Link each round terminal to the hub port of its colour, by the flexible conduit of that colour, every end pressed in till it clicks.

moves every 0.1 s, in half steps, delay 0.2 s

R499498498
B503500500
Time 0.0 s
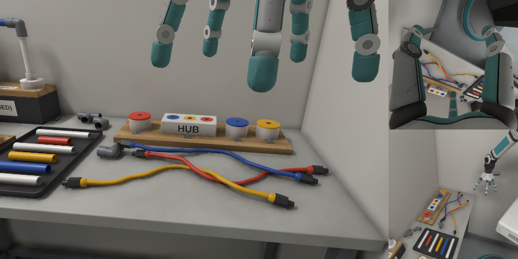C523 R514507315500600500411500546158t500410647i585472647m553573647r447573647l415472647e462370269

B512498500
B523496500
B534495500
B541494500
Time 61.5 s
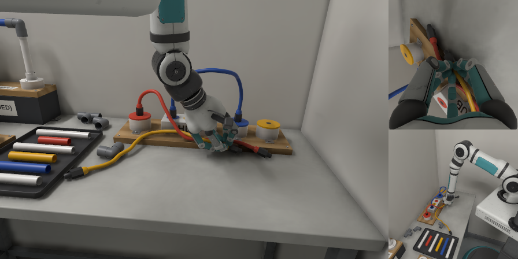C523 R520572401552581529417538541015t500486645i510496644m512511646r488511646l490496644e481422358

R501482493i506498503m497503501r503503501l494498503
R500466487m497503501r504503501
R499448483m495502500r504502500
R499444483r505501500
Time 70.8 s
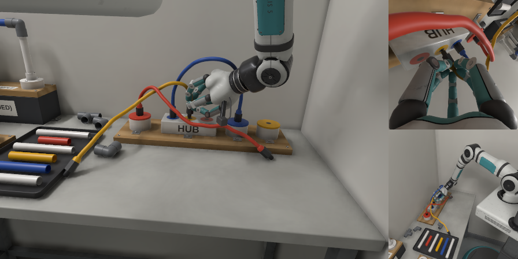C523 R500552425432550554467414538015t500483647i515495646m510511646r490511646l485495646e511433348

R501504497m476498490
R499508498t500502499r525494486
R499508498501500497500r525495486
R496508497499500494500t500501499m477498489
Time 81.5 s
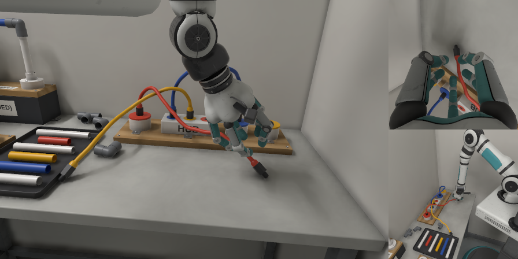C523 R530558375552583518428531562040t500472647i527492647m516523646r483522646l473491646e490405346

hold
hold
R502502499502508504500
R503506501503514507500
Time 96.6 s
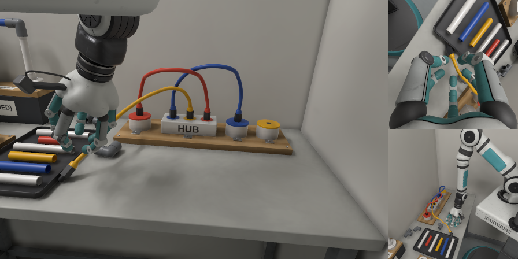C523 R443556366462591516529495596040t500472646i526492646m516523647r483523647l474492647e466397347

R492516497502508499500
R490522498502510499500
R489528496504512498500
R487532500504510498500
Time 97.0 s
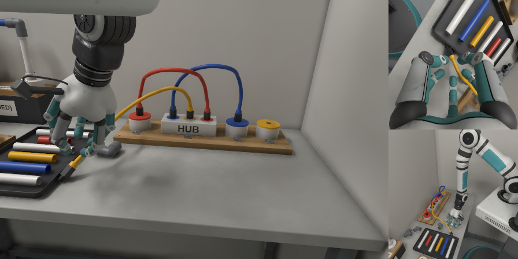C523 R442558366463591518532494594040t500472646i526492646m516523647r483523647l474492647e465399348

R485534501503506496500
R487532502501504497500
R492526502t500502500i499500500m499498500r502498500l502500500
R495516503t500505500i495501500m497495500r504495500l505502500
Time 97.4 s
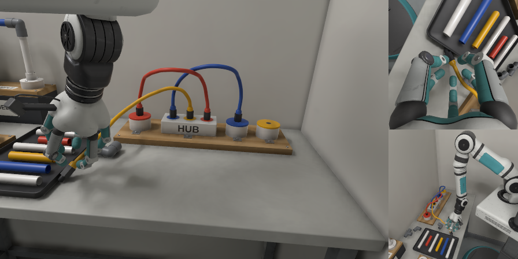C523 R439565366466591522538492592040t500472646i526492646m516523647r483523647l474492647e461405353

R497510499t500508500i492502500m495492500r506493500l508503500
Rt500508500i490503500m497495500r504495500
R499500498t500505500i495502500m496495499r504495499l505502500
Rt500504500i495502500m497496499r503496499l505501500
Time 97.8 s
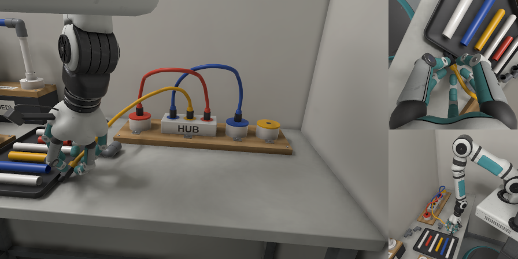C523 R438569367466591522538492592028t500478647i521493647m513517647r487518647l479493647e460410356

Rt500508496i489504494m490489493r509488493l512504494
Rt500501500i499501500m497499500r502499500l502500500
Rt500504498i494502497m493494496r506494496l507502497
Rm493495496l503501499
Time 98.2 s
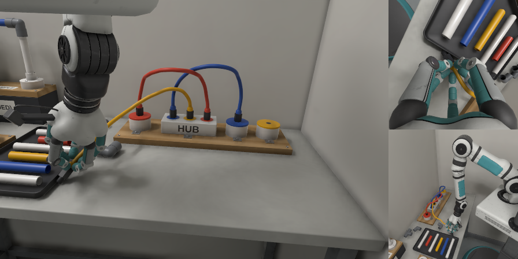C523 R438569367466591522538492592017t500485645i512496644m512512646r488512646l488496644e459410356

Rr507494496
Rt500499501i505498503m497501500r503500500l495498502
R502496499l494498503
R502490499t500499502m496501500r504501500l494498503
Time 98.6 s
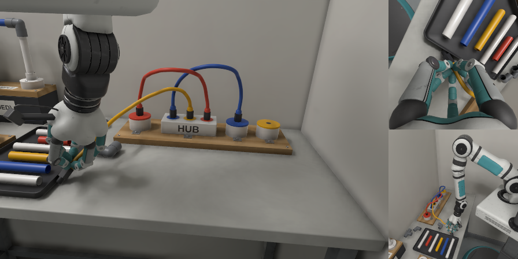C523 R438569367466591522538492592017t500485645i510497643m512512647r488512646l489497644e459410356

R504476500t500499501m495501499r505500499l498499501
R509458500m494500499
R513448500t500500499m494500498r506499498
R512450501m493500498
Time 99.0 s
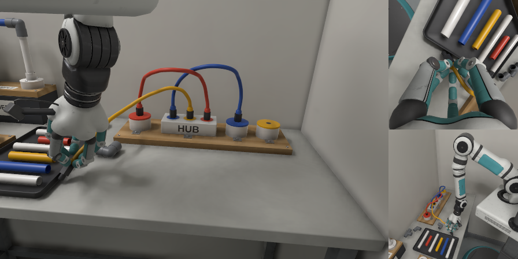C523 R438566368466591522538492592020t500483647i515495647m512514648r488514648l484495647e460408354

R509460500r507498498
R504474500m492500498
R502486499m492499497
R502494499m491499497r508498497
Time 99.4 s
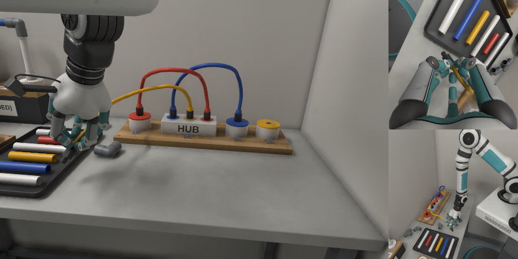C523 R440556368466591522539492592020t500484646i515495647m512514648r488514648l484495647e462398348

hold
Rm490499497
Rm490499496r509498496
R510498498501502502500m489499496
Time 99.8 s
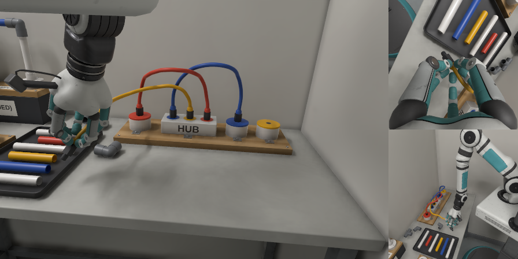C523 R441555369466591522538492592019t500484646i515495647m512513648r489514648l484495647e462397346

R535494499504506503500r509497496
R564490501505510502500m489499496r510498496
R589486500508514503500m488499496
R603484502510516502500
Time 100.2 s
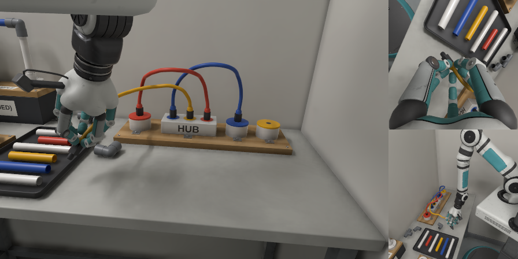C523 R447555369466590525542491590019t500484646i515495647m512513647r489513647l484495647e469396346

R607484502513516500500r511498496
R606484505514516498500m487499496
R605484503514516498500r512497496
R605484503514514498500
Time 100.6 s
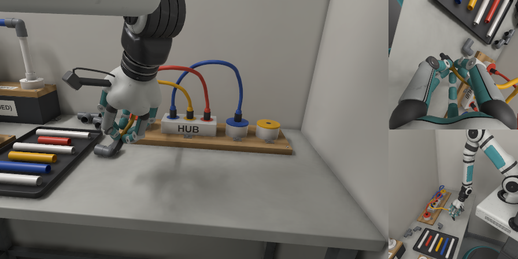C523 R467552370468588536551485584018t500484646i515495647m511513647r489513647l484495647e483395342

R607486502515512495500
R607486502516510492500m486499495r513497495
R606484505515506491500
R605484508517504490500m485499495
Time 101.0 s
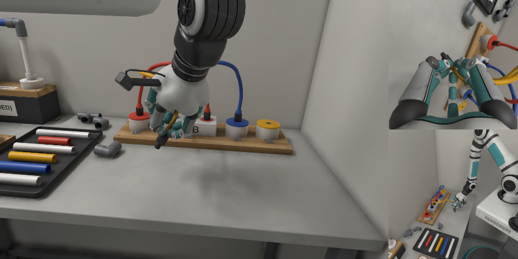C523 R490549372474584548559475577018t500484646i515495647m511513647r489513647l484495647e498395333

R603486518518500487500r514497495
R600490528519496484500m485499494r514497494
R594492544520490482500
R586494557519486480500m484499494r515497494
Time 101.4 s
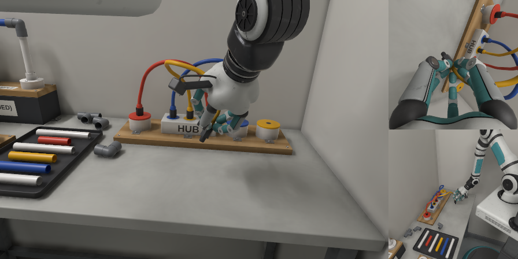C523 R513546376481579559557460572018t500484646i515495647m511513647r489513647l484495647e509396325

R579496569519482480500
R573498576519480480500r515497494
R570498578518478478500
R568498578520478477500m483499494r516497494
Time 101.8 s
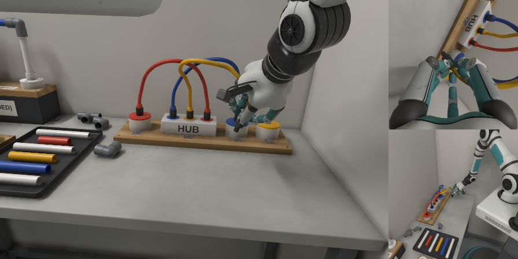C523 R531545390484572568541443571018t500484646i515495647m511513647r489513647l484495647e515402325

R566498579519478475500
R564500576519480475500
R558500568518482478500m482499493r517497493
R549504557514486482500
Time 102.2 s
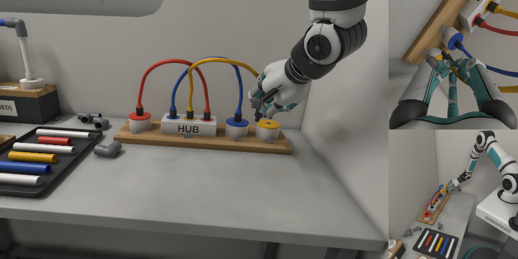C523 R546545408483565574518428567018t500484646i515495647m511513647r489513647l484495647e520413329

R535508541511490486500
R521512526506494490500
R509512509m481499493r518497493
R503508501502500499500
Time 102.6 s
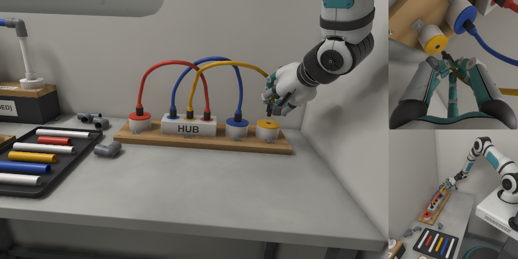C523 R555547419483559579503420561018t500484646i515495647m511513647r489513647l484495647e523423333

R499506498
Rr518497492
R499500498m481499492r519497492
Rm480499492
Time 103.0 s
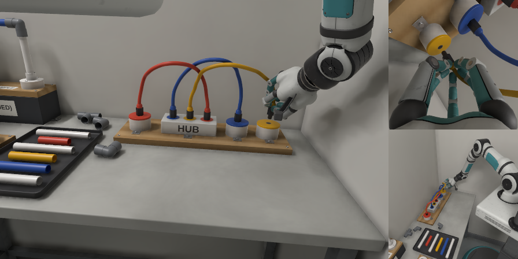C523 R556549420483559579502420560018t500484646i515495647m511513647r489513647l484495647e524427333

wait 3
Rr520497492
R497496499m479499492
Rr520497491
hold
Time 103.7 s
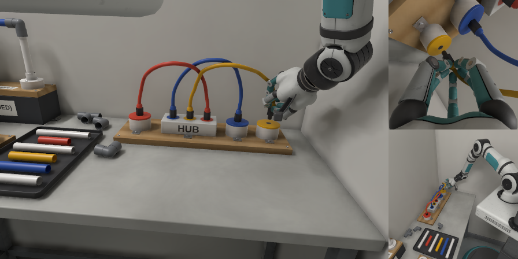C523 R556549420483559579502420560018t500484646i515495647m511513647r489513647l484495647e524427333

Rm479498491r520496491
Rr521496491
hold
R500504500m478498491
R500512500r521496490
R500512500
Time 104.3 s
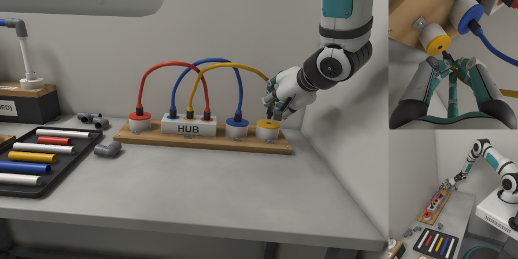C523 R556549420483559579502420560018t500484646i515495647m511513647r489513647l484495647e524427334

Rr522496490
hold
hold
R498500496m478498490
R500502496m477498490
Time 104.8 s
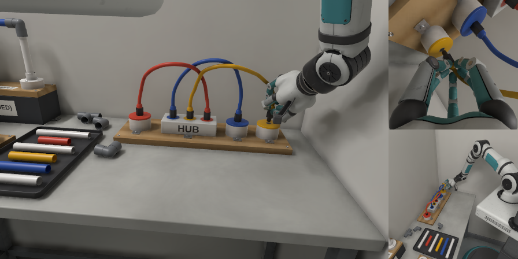C523 R556551421483559579502420560018t500484646i515495647m510513647r489513647l484495647e524429334

R501506497
R499508498r523496489
R497510499499500498500
R497508499500500496500m477497490
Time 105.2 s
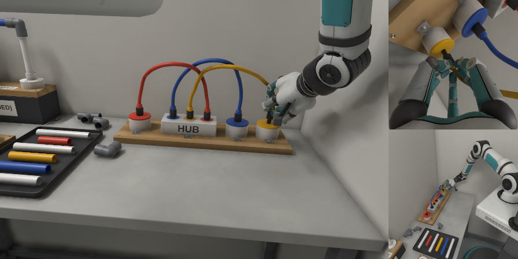C523 R556552420483559579502420560018t500484646i515495647m510513647r489513647l484495647e525430334

R496508497501500493500
R494510496500500491500
R492510497500500491500r523495489
R492508497500500491500
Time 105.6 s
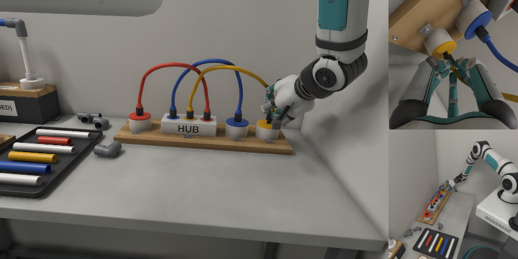C523 R556554420485559579499420559018t500484646i515495647m510514647r490514647l484495647e525430334

Rm477495489r524493488
hold
hold
R496502497488500499500m477494489r524492488
